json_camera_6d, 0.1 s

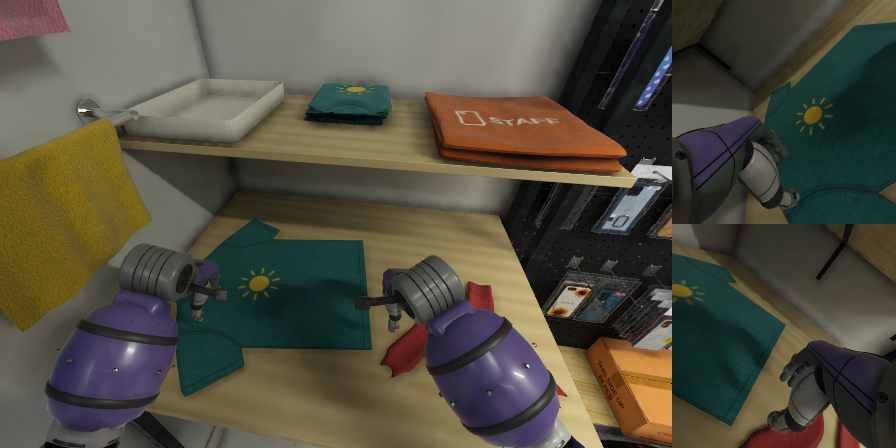R 109 174 578, 1 79 61, 5 -61 79, 46, tips 15 16 125, 21 78 126, 4 77 125, -13 78 121. L -267 162 595, -19 80 57, 3 59 -81, 46, tips 15 -17 124, 21 -77 126, 4 -77 125, -12 -78 122. Base. Head 10 38. Camera 1361, 0 -79 -62
{"right": {"position": [0.109, 0.174, 0.578], "rotation": [-0.999, -0.027, 0.046, 0.053, -0.610, 0.790], "gripper": 0.046, "thumb": [0.015, 0.016, 0.125], "index": [0.021, 0.078, 0.126], "middle": [0.004, 0.077, 0.125], "ring": [-0.013, 0.078, 0.121]}, "left": {"position": [-0.267, 0.162, 0.595], "rotation": [0.981, 0.139, 0.137, 0.029, 0.588, -0.808], "gripper": 0.046, "thumb": [0.015, -0.017, 0.124], "index": [0.021, -0.077, 0.126], "middle": [0.004, -0.077, 0.125], "ring": [-0.012, -0.078, 0.122]}, "base": [0.000, 0.000, 0.000], "head": [0.175, 0.662]}

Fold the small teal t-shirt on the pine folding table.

{"right": {"position": [0.079, 0.168, 0.597], "rotation": [-1.000, -0.018, 0.026, 0.031, -0.615, 0.788], "gripper": 0.046, "thumb": [0.015, 0.016, 0.125], "index": [0.021, 0.077, 0.126], "middle": [0.004, 0.078, 0.125], "ring": [-0.013, 0.078, 0.121]}, "left": {"position": [-0.289, 0.160, 0.607], "rotation": [0.972, 0.146, 0.184, 0.064, 0.588, -0.806], "gripper": 0.046, "thumb": [0.014, -0.016, 0.124], "index": [0.021, -0.077, 0.126], "middle": [0.004, -0.077, 0.125], "ring": [-0.012, -0.078, 0.122]}, "base": [0.000, 0.000, 0.000], "head": [0.175, 0.663]}
